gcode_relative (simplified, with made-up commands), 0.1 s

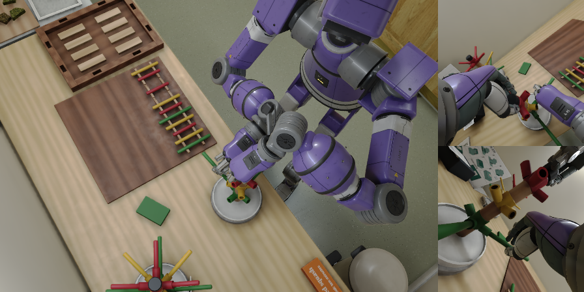R 460 -22 109, 50 -28 -82, 86 24 44, 12, tips 14 34 124, 23 61 125, 7 60 124, -10 43 56. L 467 63 261, -16 1 -99, -95 26 16, 23, tips 16 -24 124, 24 -60 124, 7 -63 125, -10 -43 55. Base. Camera 817 237 1266, -32 -25 -92, -72 69 6

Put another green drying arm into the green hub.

T1 G91 G1 X-1.9 Y-1.0 Z3.9 A0.0 B1.6 C3.3 S12.8
T1 M100 (thumb) 0.9 -1.2 -0.2
T1 M100 (index) 1.1 0.1 0.6
T1 M100 (middle) 0.0 0.9 1.0
T1 M100 (ring) 0.0 -1.2 4.5
T2 G91 G1 X0.0 Y0.0 Z0.0 A0.0 B0.0 C0.0 S8.5
